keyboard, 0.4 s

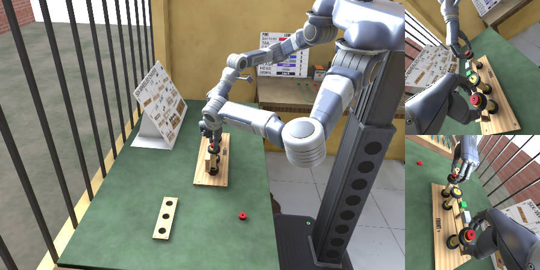R 77 626 1158, -2 100 0, -73 -2 -68, 38, tips 15 20 124, 24 73 125, 6 74 125, -10 40 63, -22 39 56. L 53 626 928, 0 100 2, 9 2 -100, 38, tips 15 -20 124, 24 -74 126, 6 -74 126, -10 -39 63, -21 -39 57. Base. Camera 776, 1 53 85, 100 -1 0

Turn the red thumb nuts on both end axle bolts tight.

R> q33 x1 ring 0 0 2 little 0 0 2 L> d1 f1 q33 ring 0 1 1 little 0 0 2
